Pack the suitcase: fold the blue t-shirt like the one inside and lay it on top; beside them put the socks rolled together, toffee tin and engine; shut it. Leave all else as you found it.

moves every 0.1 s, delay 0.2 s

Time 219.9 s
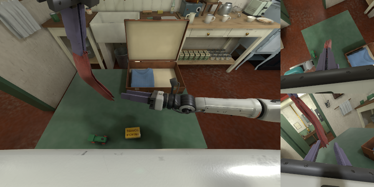C555 R481591312404512524526555579050e615561275 L457537313460591511527500596004e417473272 E500555

R498517498519496491500e497508498
R499515499518497492500e497506499
R499514499516497492500e497506499
R499511500514497493500
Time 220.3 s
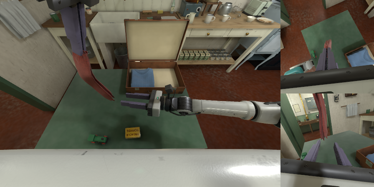C555 R480599310404518522526524593050e613565274 L457537313460591511527500596004e417473271 E500555

R499509501512498494500
R500508501510499495500
R500507501508499496500
R500505501506499497500
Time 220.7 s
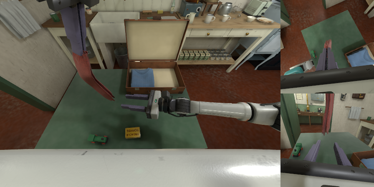C555 R480603311405523523525504597050e613567274 L457537313460591511527500596004e417473271 E500555

R500504500504499498500
R500502500502500499500
R500500500501500500500
hold
